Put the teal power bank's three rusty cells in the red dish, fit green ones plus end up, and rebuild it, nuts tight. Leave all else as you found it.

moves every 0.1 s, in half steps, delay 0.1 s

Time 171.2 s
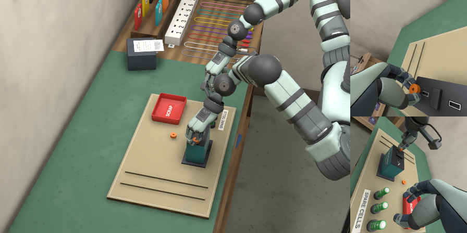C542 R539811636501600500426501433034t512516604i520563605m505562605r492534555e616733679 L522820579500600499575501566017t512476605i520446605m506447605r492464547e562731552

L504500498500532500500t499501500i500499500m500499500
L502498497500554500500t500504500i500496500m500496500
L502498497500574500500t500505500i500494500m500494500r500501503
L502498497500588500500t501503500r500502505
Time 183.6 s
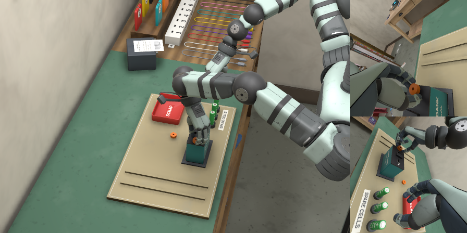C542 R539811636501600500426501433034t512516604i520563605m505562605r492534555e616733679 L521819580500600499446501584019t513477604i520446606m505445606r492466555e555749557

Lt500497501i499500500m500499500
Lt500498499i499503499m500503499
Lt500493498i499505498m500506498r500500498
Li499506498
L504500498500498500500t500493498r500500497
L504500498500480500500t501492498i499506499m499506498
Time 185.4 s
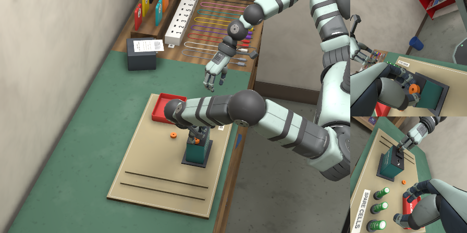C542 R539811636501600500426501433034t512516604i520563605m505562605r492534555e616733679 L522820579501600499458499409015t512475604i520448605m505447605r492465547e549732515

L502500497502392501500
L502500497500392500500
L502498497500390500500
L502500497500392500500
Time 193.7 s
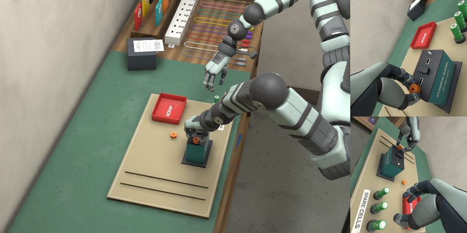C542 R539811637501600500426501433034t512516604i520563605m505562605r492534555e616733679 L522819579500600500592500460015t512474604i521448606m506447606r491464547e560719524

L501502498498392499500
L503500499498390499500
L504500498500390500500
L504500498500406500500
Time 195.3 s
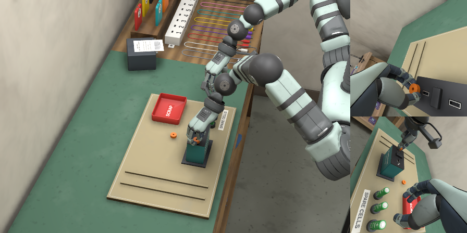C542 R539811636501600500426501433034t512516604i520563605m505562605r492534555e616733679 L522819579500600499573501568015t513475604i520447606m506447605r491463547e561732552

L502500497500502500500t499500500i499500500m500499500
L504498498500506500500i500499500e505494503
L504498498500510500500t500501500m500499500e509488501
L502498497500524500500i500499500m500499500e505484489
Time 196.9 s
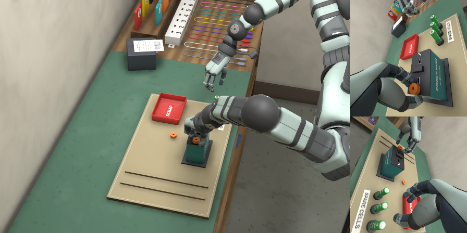C542 R539811636501600500426501433034t512516604i520563605m505562605r492534555e616733679 L522819579501600499522499402028t513481604i520440605m506440606r492466555e552730503

L502498501500608500500
L502498501500608500500
L503500499500608500500
L503500499500608500500
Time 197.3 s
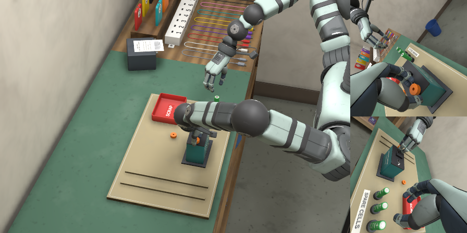C542 R539811636501600500426501433034t512516604i520563605m505562605r492534555e616733679 L521819579500600499453499412028t513481604i520440605m506440606r492466555e547735514

L504500498500608500500
L504500498500608500500
L504500498500608500500
L504498498498608499500
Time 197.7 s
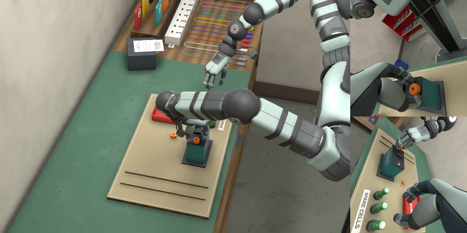C542 R539811636501600500426501433034t512516604i520563605m505562605r492534555e616733679 L521819579500600500404500473028t513481604i520440605m506440606r492466555e546742533

L504498498497608501500
L504500498499606502500
L504500498500606500500
L503500495500594500500
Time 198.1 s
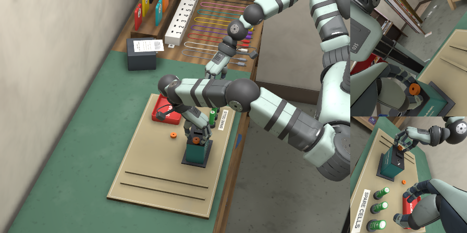C542 R539811637501600500426501433034t512516604i520563605m505562605r492534555e616733679 L521819580500600499414500550028t513481604i520440605m506440606r492466555e552747551

L503498495500572500500e518518540
L503498495500544500500
L500502496500518500500
hold
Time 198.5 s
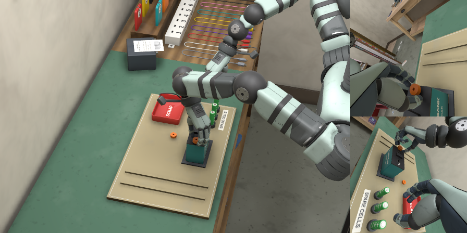C542 R539811636501600500426501433034t512516604i520563605m505562605r492534555e616733679 L521819579500600499445501584028t513481604i520440605m506440606r492466555e555748557

hold
Lm500501500
L505498496500500500500t500496500i500504500m500505500
Lt500495500i500505500m500506500
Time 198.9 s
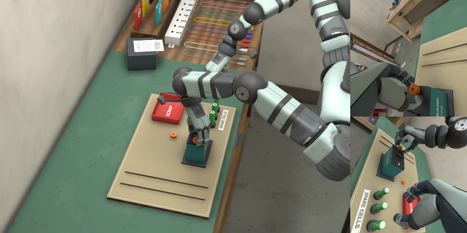C542 R539811636501600500426501433034t512516604i520563605m505562605r492534555e616733679 L521819579500600499445501584026t513480604i520441605m506442606r492466555e555748557

Lt500495500i500505500m500506500
Lt500496500i500505500
Lt500498499i500501500m500501499
Lt500493498i500502499m499503498r500500499
Lt501489497i499503499m499505498r500500497
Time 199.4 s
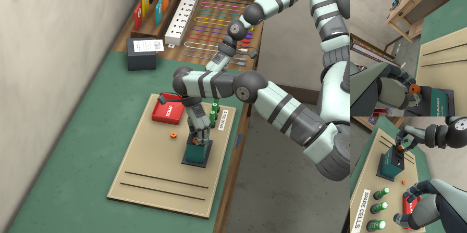C542 R539811636501600500426501433034t512516604i520563605m505562605r492534555e616733679 L522819579500600499446501584017t513476604i520446605m505447605r492466555e555748557

hold
L502498497500486500500t501489497i499504499m500506498
L502498497500462500500i500505499r500500498
L500500496500434500500r500500498
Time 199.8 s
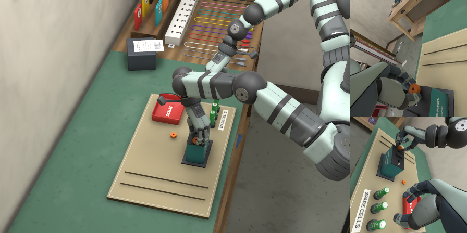C542 R540811637501600500426501433034t512516604i520563605m505562605r492534555e616733679 L522819580500600499435501576016t512475604i520446605m505447605r492466552e553748554

L500500496502410501500t501492498i500504499m500505498r500500498
L502498497502396501500t502492498r500500498
L502498497502392501500r500500498
L502498497500392500500t503490498i499504499m500506498r500500498
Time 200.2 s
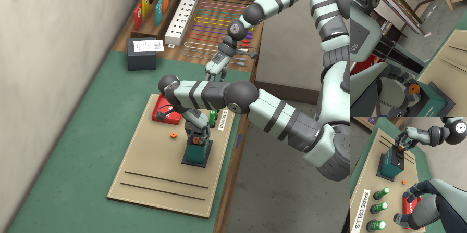C542 R539811636501600500426501433034t512516604i520563605m505562605r492534555e616733679 L521819579500600499400500504016t512475604i520447605m505447605r492466549e547746541

L502498497500392500500t503489497m500507498r500499498
L502498497502390501500t503488497i499505499
L502498497502390501500i499505498
L503498495502392501500r499499499
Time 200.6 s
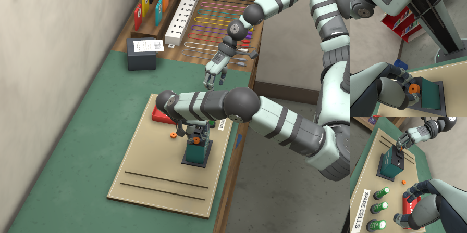C542 R539811636501600500426501433034t512516604i520563605m505562605r492534555e616733679 L521819579500600499422499437015t512475604i520447605m505447606r492465547e547737523

L503498495502392501500
L502498497502392501500e522466431
L502498497502392501500
L503498495500390500500
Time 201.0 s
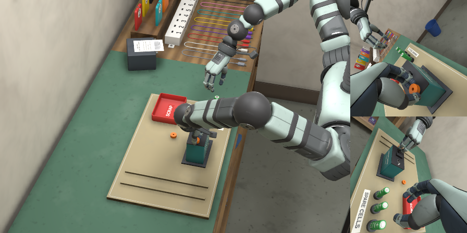C542 R539811636501600500426501433034t512516604i520563605m505562605r492534555e616733679 L522820579500600499491499400015t512475604i520447605m505447606r491464547e552729509

L505498496500390500500
L504500498500392500500
L504500498500396500500m499508496
L504500498500396500500e525474580
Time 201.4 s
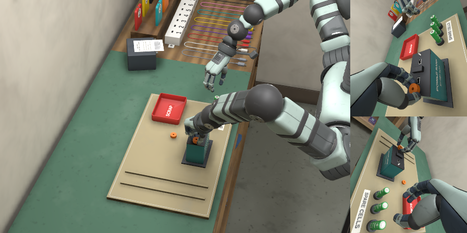C542 R539811636501600500426501433034t512516604i520563605m505562605r492534555e616733679 L522819579501600499566499425015t513474604i520446605m505447606r491464547e558721514

L504500498499396502500e520488593
L504500498499396502500
L504500498500394500500
L504500498498392499500
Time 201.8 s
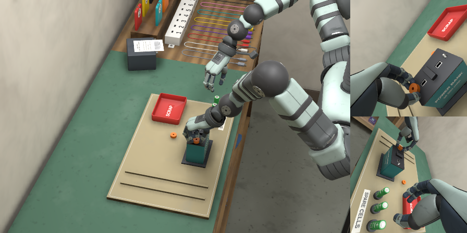C542 R539811637501600500426501433034t512516604i520563605m505562605r492534555e616733679 L522819579500600500600500492015t513474604i520446605m505447605r491464547e563719535

L503500499498390499500
L503500499499398502500
L504500498499420502500e492548554
L504500498500448500500
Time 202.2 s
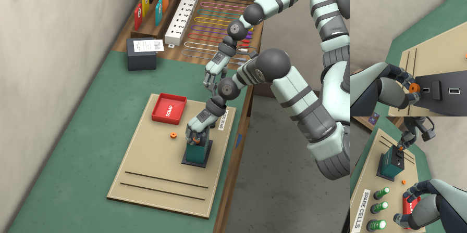C542 R539811637501600500426501433034t512516604i520563605m505562605r492534555e616733678 L522819579500600499580501560015t513474604i520446605m505447605r491464547e566727552

L502500497500476500500e488522511
hold
Lt501491497m501506498
Lt500493498i499505499m501505499
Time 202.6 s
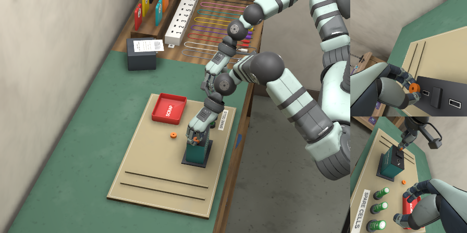C542 R539811636501600500426501433034t512516604i520563605m505562605r492534555e616733679 L522819579500600499573501568015t513474604i520446605m505448605r491464547e564730553

Lt500496499i499503499m500503499
L501498498500502500500t500499500i500501500m499501500
L502498497500504500500t501500500i500499500m499500499
L502498497500508500500t501500500m499500499
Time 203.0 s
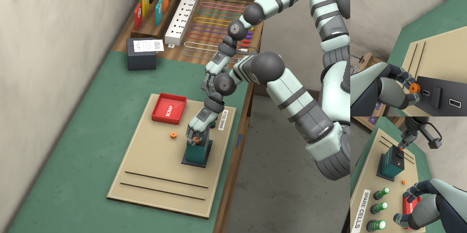C542 R539811636501600500426501433034t512516604i520563605m505562605r492534555e616733679 L522819579500600499574501567017t513476604i520445605m505446606r491464547e564730553

L502498497500518500500t500501500i500499500m500499500
L502498497502538501500i500499500m500499500
L502498497502560501500t500505500i500496500m500495500
L502498497501582498500t500504500i500496500
